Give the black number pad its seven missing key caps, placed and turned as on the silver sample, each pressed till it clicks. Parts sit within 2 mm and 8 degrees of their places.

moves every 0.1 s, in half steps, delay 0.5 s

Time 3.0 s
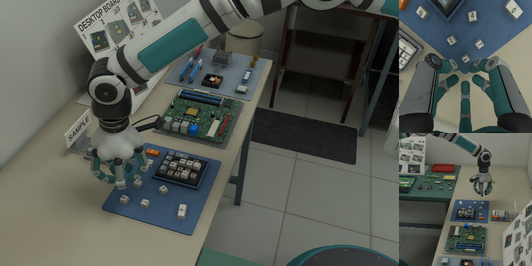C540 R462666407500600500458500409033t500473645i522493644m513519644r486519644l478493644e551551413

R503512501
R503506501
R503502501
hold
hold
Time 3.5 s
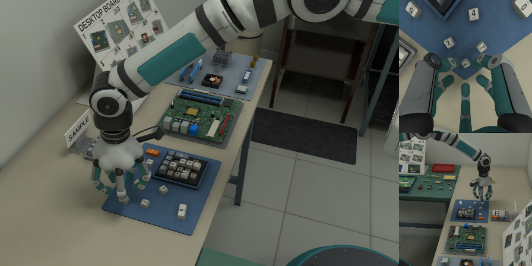C540 R462673407500600500458500409044t500470646i529490647m517524646r483524646l471491647e550556413

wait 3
R504494500
hold
R504496500
hold
hold
R503508501t500502500i498501500m500499501r500499501l502501500
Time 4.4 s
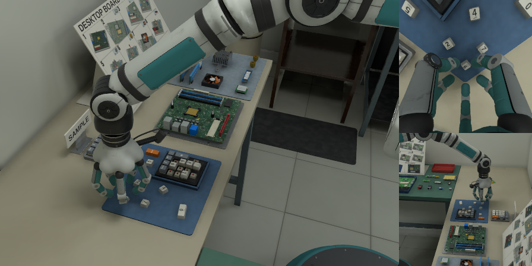C540 R462675407500600500458500409044t500470646i529490647m517524646r483524646l471491647e549558413

R502520499t500505500i495502500m498497501r502497501l506502500
R502526499
R502524499500498500500t500505500i495502500m497495500r503495500l506502500
R504520500t500505500i495502500m496495500r504495500l505501500
R503514501t500502499i497501498m497497498r503497498l504501498
R503508501t500503499i495502498m497496498r503496498l505501498
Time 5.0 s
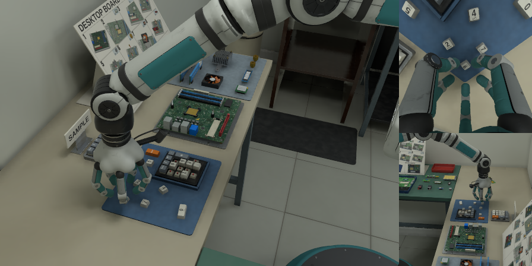C540 R463675407500600500458500409044t500470646i528490647m517524646r483524646l472491647e549558413

R503504501t500499500i499500500m499499500r501499500l501500500
Rt500502499i497501499m498497499r502497499l503501499
hold
Rt500500501i500500501m500500501r500500501l500500501
Rt500502501i498500501m499498501r501498501l502501501
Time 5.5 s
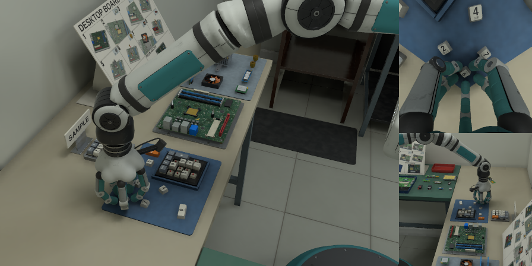C540 R463682407500600500458500409029t500478646i521493647m513518647r487518647l480493647e548563412

Rl502501501
Rt500504500i496501500m497496500r503496500l504501500
Rt500504500i496502500l503501500
Rt500504500
Rt500502499i497501498m498497498r502497498l504501498
hold
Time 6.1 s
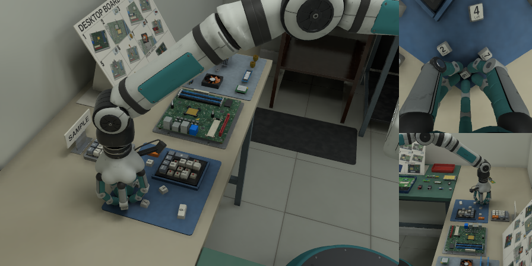C540 R463683407500600500458500409024t500479646i519494646m511516646r488516646l482494646e548564412

Rm498497498l504501498
hold
Rm499498499
hold
hold
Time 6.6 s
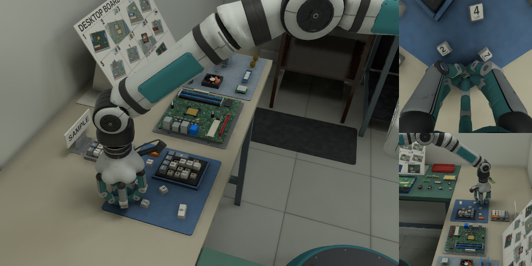C540 R463683407500600500458500409015t500484646i515495646m509513647r491512646l486495647e548564412

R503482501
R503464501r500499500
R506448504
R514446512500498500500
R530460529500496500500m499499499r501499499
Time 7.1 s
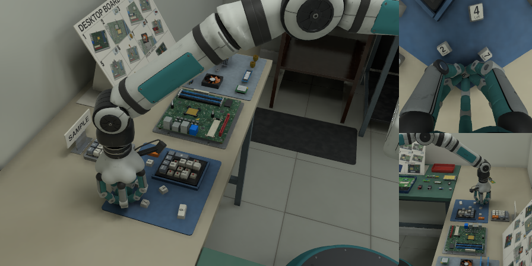C540 R463683407500600500458500409014t500483646i515495645m509512646r492512646l486495646e548564412

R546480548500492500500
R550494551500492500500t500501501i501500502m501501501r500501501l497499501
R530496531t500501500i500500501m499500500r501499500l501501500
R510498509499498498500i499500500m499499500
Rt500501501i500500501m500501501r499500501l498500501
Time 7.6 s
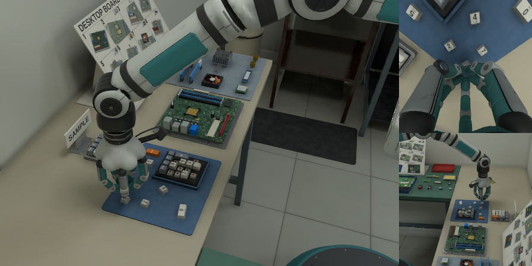C540 R464672408499600500459500409012t500484645i513496645m508510645r492511646l489496645e550555413

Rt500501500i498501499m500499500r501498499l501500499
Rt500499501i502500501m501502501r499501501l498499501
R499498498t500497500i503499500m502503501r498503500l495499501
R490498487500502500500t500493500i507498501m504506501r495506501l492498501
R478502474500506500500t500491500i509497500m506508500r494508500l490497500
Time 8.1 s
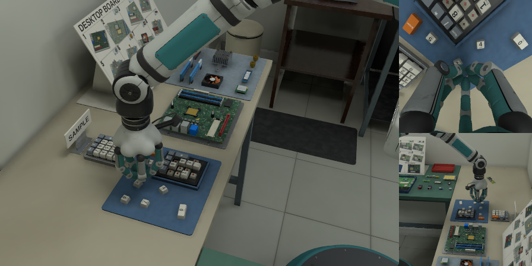C540 R471671416500600500463500407011t500485646i513495646m507510645r493511646l489496645e553546417

R465508463501508502500t500489500i511497500m507510500r493510500l489496500
R463514459500508500500t500490500i510497500m507509500r494509500l489496500
R477512471
R491508489
R499502498
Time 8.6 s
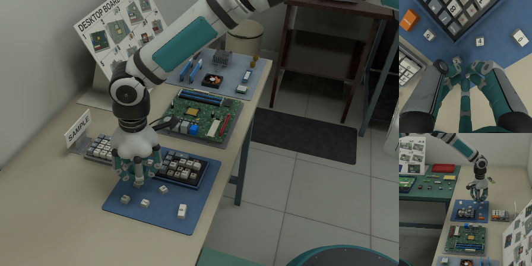C540 R470672414500600500462500407020t500481646i517494646m510514646r489514646l483495646e552547417

hold
hold
R502506499t500502500i498500500m499499500r501498500l501501500
R504518498t500505500i496501500m497497500r503496500l505502500
R504524498l508503500
